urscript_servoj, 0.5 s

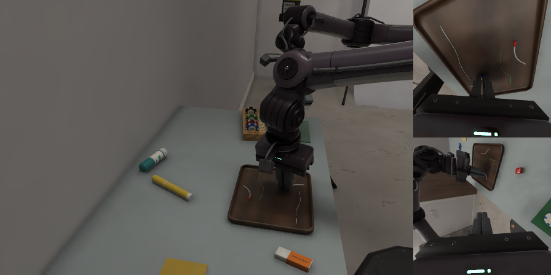R joints 87 25 -74 74 -71 41 -53, 519 58 151, -28 79 -55, 24 -50 -83, 1. L joints 115 38 -131 73 -67 43 11, 558 269 20, -12 -28 -95, 91 -40 0, 5. Torso joints 574. Camera 591 947 462, 19 -87 -44, -98 -22 0
servoj([1.5185, 0.4373, -1.2840, 1.2924, -1.2309, 0.7124, -0.9167]) # right
rq_move(253) # right
servoj([1.9990, 0.6662, -2.2895, 1.2782, -1.1688, 0.7497, 0.1873]) # left
rq_move(244) # left
set_torso([0.574])

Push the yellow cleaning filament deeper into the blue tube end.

rq_move(244) # right
rq_move(221) # left
